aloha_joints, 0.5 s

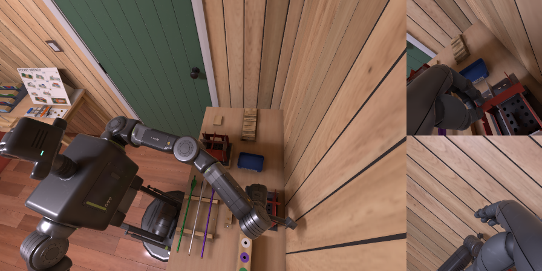R joints 16 42 13 130 85 -40 71, 411 -195 451, 17 98 11, 96 -19 19, 96, tips 15 -12 123, 21 106 124, 4 106 125, -13 107 122, -28 104 102. L joints 93 0 -108 36 75 -108 129, 605 167 180, 1 7 -100, 12 -99 -7, 0, tips 14 -40 125, 24 -53 125, 6 -53 125, -10 -43 56, -22 -41 51. Torso joints 353. Base. Camera 590 -54 981, -32 47 -82, 93 33 -17
[1.630, -0.006, -1.889, 0.622, 1.301, -1.886, 2.248, 0.00, 0.014, -0.040, 0.125, 0.024, -0.053, 0.125, 0.006, -0.053, 0.125, -0.010, -0.043, 0.056, -0.022, -0.041, 0.051, 0.283, 0.737, 0.219, 2.275, 1.488, -0.704, 1.240, 1.00, 0.015, -0.012, 0.123, 0.021, 0.106, 0.124, 0.004, 0.106, 0.125, -0.013, 0.107, 0.122, -0.028, 0.104, 0.102, 0.353, 0.000, 0.000, 0.000]

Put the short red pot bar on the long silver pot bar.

[1.593, -0.011, -1.889, 0.610, 1.284, -1.857, 2.253, 0.00, 0.014, -0.048, 0.122, 0.023, -0.049, 0.124, 0.006, -0.049, 0.123, -0.010, -0.042, 0.056, -0.021, -0.041, 0.051, 0.283, 0.737, 0.219, 2.275, 1.488, -0.704, 1.240, 1.00, 0.015, -0.012, 0.123, 0.021, 0.106, 0.124, 0.004, 0.106, 0.125, -0.013, 0.107, 0.122, -0.028, 0.104, 0.102, 0.353, 0.000, 0.000, 0.000]
